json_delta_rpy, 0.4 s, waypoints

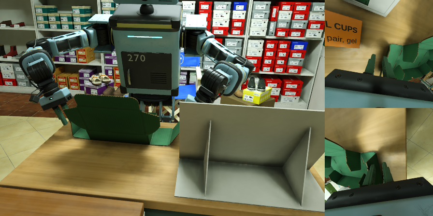R 563 -235 60, 1 40 -92, -1 -92 -40, 20. L 573 231 61, 0 -40 -92, -2 -92 40, 20. Base. Camera 1448 228 494, -92 -9 -37, -11 99 2

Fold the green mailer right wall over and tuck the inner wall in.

{"right": {"position": {"x": -0.2, "y": -37.5, "z": -15.0}, "rotation": {"roll": -3.8, "pitch": -0.1, "yaw": 0.3}}, "left": {"position": {"x": 1.6, "y": 37.1, "z": -16.6}, "rotation": {"roll": 3.4, "pitch": -0.1, "yaw": 0.1}}, "base": {"forward": 0.7, "left": 0.0, "turn_left": 0.0}}
